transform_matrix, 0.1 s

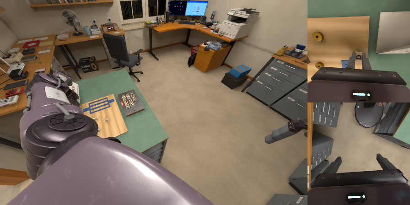R 387 -217 380, 0 0 -100, 0 100 0, 110. L 180 811 30, 0 0 -100, 55 83 0, 18. Base. Head 35 50. Camera 117 47 662, 52 37 -77, 57 -82 0
right matrix: -1.000 0.001 -0.002 0.387 0.001 1.000 -0.001 -0.217 0.002 -0.001 -1.000 0.380; gripper: 0.110
left matrix: -0.834 0.552 0.000 0.180 0.552 0.834 0.000 0.811 0.000 0.000 -1.000 0.030; gripper: 0.018
base: 0.000 0.000 0.000
head: 0.612 0.873

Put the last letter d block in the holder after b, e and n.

right matrix: -1.000 0.001 -0.001 0.387 0.001 1.000 0.000 -0.217 0.001 0.000 -1.000 0.380
left matrix: -0.833 0.553 0.000 0.181 0.553 0.833 0.000 0.812 0.000 0.000 -1.000 0.041; gripper: 0.010
head: 0.610 0.873
